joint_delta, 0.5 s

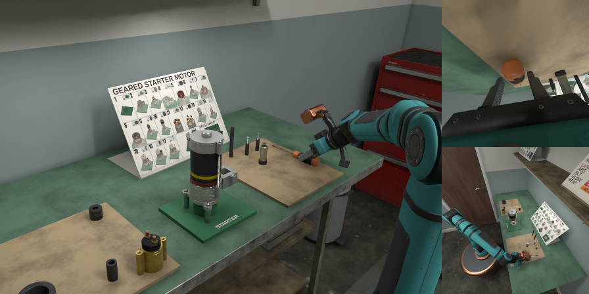R joints 57 -7 121 49 44 -77, 484 -444 36, 69 -12 -71, 17 98 0, 50. Base. Camera 8 739 654, 52 -73 -44, -80 -59 4

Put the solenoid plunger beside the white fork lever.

R409496391226588853500 B500500500
